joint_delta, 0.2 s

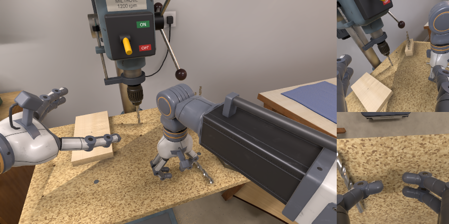R joints -22 91 138 0 -90 -68, 568 45 935, 0 0 -100, -1 100 0, 26, tips 0 -22 129, 12 21 131, -12 21 131. L joints 32 99 5 71 -78 -10, 580 232 1173, 71 -65 -28, -70 -60 -38, 126, tips 0 75 145, 12 -74 147, -12 -74 147. Torso joints 664. Camera 229 169 1401, 78 -25 -57, -32 -95 -2

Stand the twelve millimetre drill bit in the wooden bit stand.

R519499496500500465499t500500500i500500500m500500500
